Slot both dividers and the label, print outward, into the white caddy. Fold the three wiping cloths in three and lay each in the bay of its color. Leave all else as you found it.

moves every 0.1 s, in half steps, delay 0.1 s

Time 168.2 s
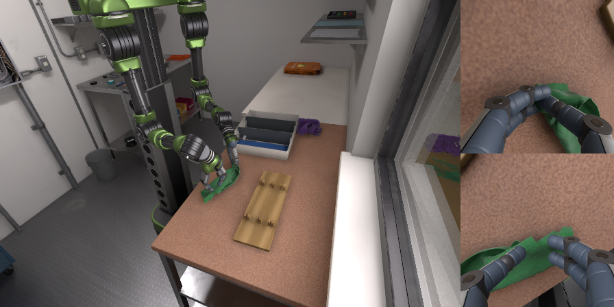C535 R470674442499600499413499452026t500478645i512521647m488521647e397631496 L495685496514594468526466410000t500509642i512507642m488499646e446630607

R455500491498534502500
R470500494500522502500
R484498497500512500500
hold
hold
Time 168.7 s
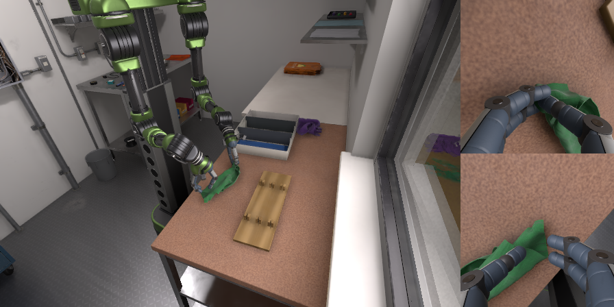C535 R461674440498600500404498474026t500478645i512521647m488521647e391632501 L495685496514594468526466410000t500509642i512507642m488499646e446630607

hold
hold
hold
R500498502
R500498504
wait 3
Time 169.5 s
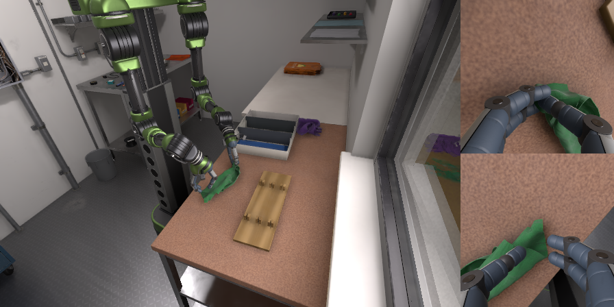C535 R461674440498600499403498474026t500478645i512521647m488521647e391632502 L495685496514594468526466410000t500509642i512507642m488499646e446630607

R499502510500512500500t500497500i500503500m500503500
R497508520500526498500
R498514534500546498500
R497520546500560496500
R497522552498568494500
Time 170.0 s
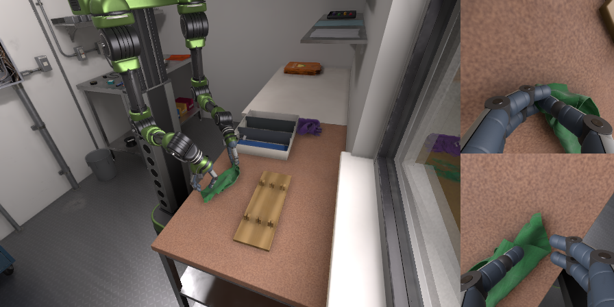C535 R461676444498600500400498492031t500475645i512523647m488523647e388632505 L495685496514594468526466410000t500509642i512507642m488499646e446630607

R497524552498568494500
R497528542498556494500
R498536530500542496500
R499544518500524498500
R501546508
